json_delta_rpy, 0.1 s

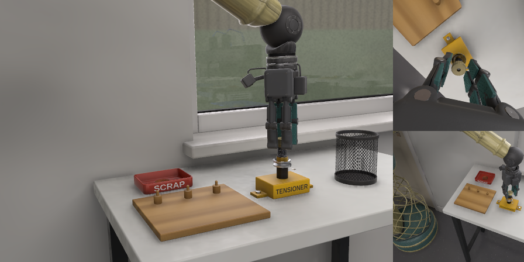R 821 -700 1051, 0 -1 -100, 100 -6 0, 38. Base. Camera -9 -852 1222, 91 38 -18, 38 -92 -4

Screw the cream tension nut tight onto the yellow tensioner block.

{"arm": {"rotation": {"roll": 0.1, "pitch": 0.4, "yaw": 11.4}}}
